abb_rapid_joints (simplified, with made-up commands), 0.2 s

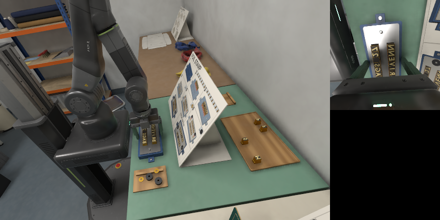R joints 3 31 134 0 15 -93, 279 -77 32, 0 0 -100, 100 0 0, 95. Torso joints 444. Base. Camera 370 -568 541, -1 78 -62, 98 -10 -14
MoveAbsJ [3.1,31.5,134.0,0.0,14.7,-93.2], v10, fine, tool0;
g_MoveTo 94.7;
Set_torso [443.7];
Set_base [0.0,0.0,0.0];

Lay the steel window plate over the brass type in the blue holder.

MoveAbsJ [3.1,31.5,134.3,0.0,14.2,-93.2], v10, fine, tool0;
